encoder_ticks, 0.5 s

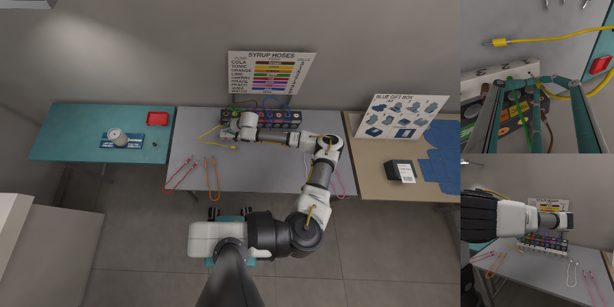R joints 73 35 -101 104 57 -45 28, 616 24 106, 30 42 -86, 53 68 51, 8, tips 0 -7 198, 10 5 199, -12 6 198. Torso joints 519. Base. Head 0 68. Camera 34 -7 1169, 37 0 -93, 0 -100 0
2876,2441,897,3228,2694,1534,2369,8,0,-7,198,10,5,199,-12,6,198,519,0,0,2048,2049,2821

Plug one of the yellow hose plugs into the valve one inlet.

2876,2423,893,3189,2747,1537,2334,0,0,-2,197,-13,0,189,9,-1,190,519,0,0,2048,2049,2821
